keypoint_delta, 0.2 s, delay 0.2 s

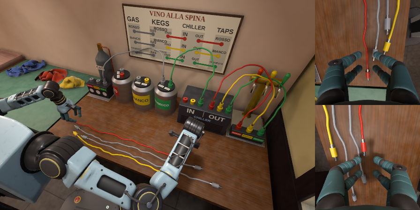R 123 723 406, -6 99 9, 44 -6 90, 25, tips 18 -21 131, 19 21 131, -19 21 131, -19 -21 131. L -494 718 629, 17 99 4, -43 11 -90, 25, tips 19 21 131, 19 -20 131, -19 -20 131, -19 20 131. Base. Camera 806, 0 70 71, 100 1 0

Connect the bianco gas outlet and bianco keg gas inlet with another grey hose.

R545531471523499475508504481i500501500m500500500r500500500 L533535477451498489468508491t500500501i500500500m500500501r500500500 B500500500
